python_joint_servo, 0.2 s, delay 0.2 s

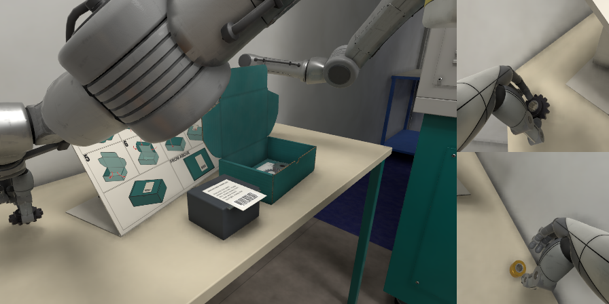R joints 28 27 1 66 40 -60 -23, 720 -444 83, 2 1 -100, 96 29 2, 52, tips 13 17 134, 25 85 135, 6 85 135, -11 85 132. L joints 41 34 -45 55 51 -37 6, 784 331 54, 2 0 -100, -96 28 -2, 25, tips 14 -20 124, 18 -73 122, 7 -49 68, -11 -46 61. Torso joints 893. Base. Camera 187 588 372, 43 -83 -36, -89 -45 -1
right.servo_j([0.488, 0.472, 0.019, 1.155, 0.695, -1.047, -0.408])
right.gripper.move(0.052)
right.move_thumb(0.013, 0.017, 0.134)
right.move_index(0.025, 0.085, 0.135)
right.move_middle(0.006, 0.085, 0.135)
right.move_ring(-0.011, 0.085, 0.132)
left.servo_j([0.724, 0.586, -0.781, 0.954, 0.892, -0.637, 0.099])
left.gripper.move(0.025)
left.move_thumb(0.014, -0.020, 0.124)
left.move_index(0.018, -0.073, 0.122)
left.move_middle(0.007, -0.049, 0.068)
left.move_ring(-0.011, -0.046, 0.061)
torso.move(0.893)
base.move(0.000, 0.000, 0.000)

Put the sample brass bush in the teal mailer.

right.servo_j([0.540, 0.440, -0.009, 0.912, 0.747, -0.879, -0.532])
right.gripper.move(0.047)
right.move_thumb(0.013, 0.020, 0.134)
right.move_index(0.025, 0.082, 0.135)
right.move_middle(0.006, 0.084, 0.135)
right.move_ring(-0.011, 0.082, 0.132)
left.servo_j([0.557, 0.792, -0.718, 1.445, 0.751, -0.812, 0.344])
left.gripper.move(0.010)
left.move_thumb(0.018, -0.046, 0.115)
left.move_index(0.021, -0.054, 0.115)
torso.move(0.894)
